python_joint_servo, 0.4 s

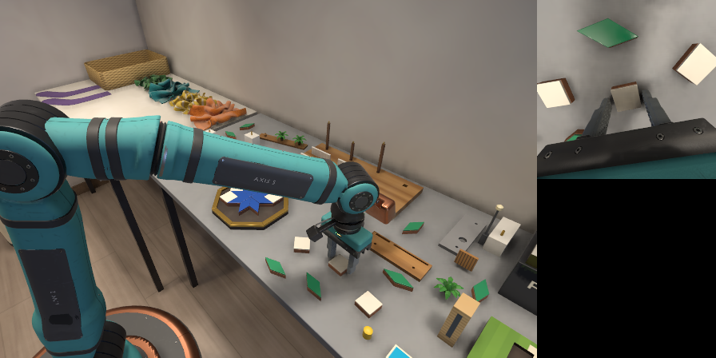R joints 9 7 106 0 67 -27, 696 -101 25, 0 0 -100, -30 95 0, 51. Base. Camera 387 -508 637, 25 77 -59, 94 -35 -5
arm.servo_j([0.157, 0.124, 1.849, 0.001, 1.167, -0.463])
arm.gripper.move(0.051)
base.move(0.000, 0.000, 0.000)

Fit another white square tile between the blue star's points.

arm.servo_j([0.156, 0.122, 1.848, 0.001, 1.171, -0.462])
arm.gripper.move(0.037)
